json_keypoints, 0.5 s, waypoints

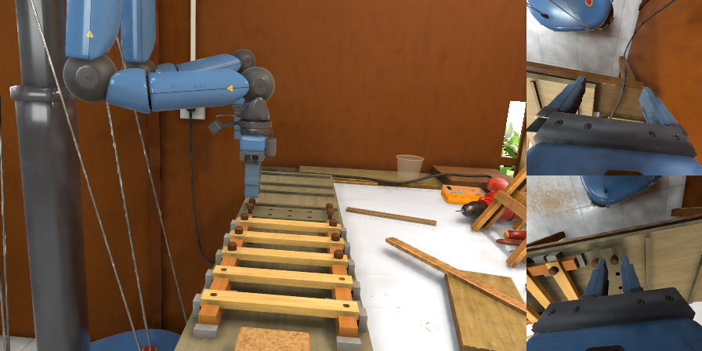R 350 -188 87, 0 0 -100, 22 98 0, 25. L 364 305 137, 0 -1 -100, 21 98 -1, 94. Base. Camera 241 -1128 349, 13 96 -24, 99 -13 4
{"right": {"points": [350.2, -188.3, 207.3, 345.4, -210.0, 87.3, 355.1, -166.4, 87.3]}, "left": {"points": [363.9, 305.3, 257.3, 375.8, 360.0, 137.0, 351.4, 249.1, 137.7]}, "base": [0.0, 0.0, 0.000]}

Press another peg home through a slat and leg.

{"right": {"points": [349.1, -188.4, 193.3, 345.3, -209.9, 73.2, 355.2, -166.5, 73.4]}, "left": {"points": [364.3, 305.6, 258.0, 376.1, 360.3, 137.6, 351.7, 249.4, 138.4]}, "base": [0.2, 0.1, 0.000]}
